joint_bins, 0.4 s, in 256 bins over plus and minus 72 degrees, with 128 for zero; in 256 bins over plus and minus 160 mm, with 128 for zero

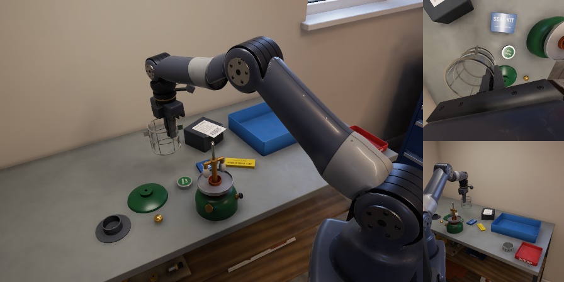R joints 26 64 34 0 82 -88, 637 -284 179, -1 0 -100, -89 46 1, 5. Torso joints 543. Base. Camera 232 449 710, 28 -77 -57, -95 -31 -6

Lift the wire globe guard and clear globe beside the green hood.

128 142 124 128 118 129 1 128 128 128 128
